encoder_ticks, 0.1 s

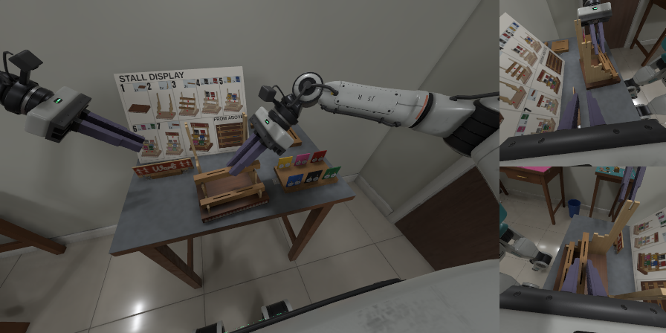R joints 88 47 -88 98 -56 60 -54, 464 -54 913, -6 71 -71, 100 9 0, 17. L joints 74 42 -50 69 -70 93 -61, 557 181 972, 0 -71 -70, -100 0 0, 20. Torso joints 275. Base. Head -14 46. Camera 148 -20 1245, 67 -17 -72, -25 -97 0
3053,2586,1042,3164,1409,2731,1436,17,2895,2524,1480,2835,1246,3111,1354,20,275,0,0,2048,1886,2573

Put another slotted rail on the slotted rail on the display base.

3047,2586,1040,3164,1406,2726,1432,0,2895,2524,1480,2836,1246,3111,1355,20,275,0,0,2048,1885,2573
